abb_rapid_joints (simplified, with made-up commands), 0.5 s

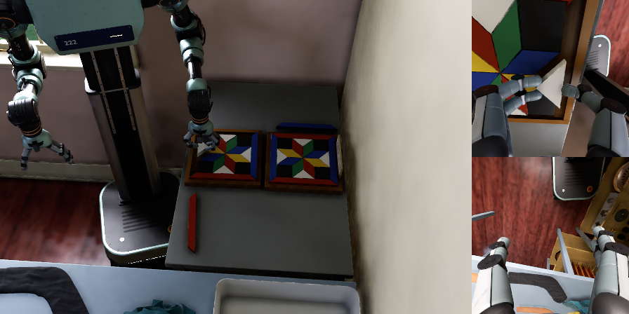R joints -27 3 135 3 -108 -88, 259 -243 171, 0 0 -100, 0 100 0, 126, tips 0 -75 146, 12 74 147, -12 74 147. L joints -35 13 118 11 -82 79, 218 285 53, 0 0 -100, -29 -96 0, 27, tips 0 24 129, 12 -20 131, -12 -19 131. Torso joints 884. Base. Camera 1434 125 1402, -64 15 -75, 24 97 -1
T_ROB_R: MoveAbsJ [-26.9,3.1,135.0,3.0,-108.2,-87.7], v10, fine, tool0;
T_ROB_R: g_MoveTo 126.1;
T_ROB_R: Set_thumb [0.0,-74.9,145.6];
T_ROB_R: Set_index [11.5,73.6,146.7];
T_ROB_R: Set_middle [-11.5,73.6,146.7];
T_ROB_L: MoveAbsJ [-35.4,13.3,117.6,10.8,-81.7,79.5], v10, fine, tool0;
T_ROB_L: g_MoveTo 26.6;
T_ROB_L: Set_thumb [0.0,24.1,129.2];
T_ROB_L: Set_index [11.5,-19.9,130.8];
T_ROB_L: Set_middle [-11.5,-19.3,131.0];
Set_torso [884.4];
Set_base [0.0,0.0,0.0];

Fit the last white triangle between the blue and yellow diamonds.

T_ROB_R: MoveAbsJ [-26.8,3.2,135.0,3.0,-108.2,-87.6], v10, fine, tool0;
T_ROB_L: MoveAbsJ [-35.3,13.2,117.6,10.8,-81.7,79.5], v10, fine, tool0;
T_ROB_L: g_MoveTo 11.9;
T_ROB_L: Set_thumb [0.0,19.8,127.7];
T_ROB_L: Set_index [11.5,-15.0,128.8];
T_ROB_L: Set_middle [-11.5,-14.4,129.0];
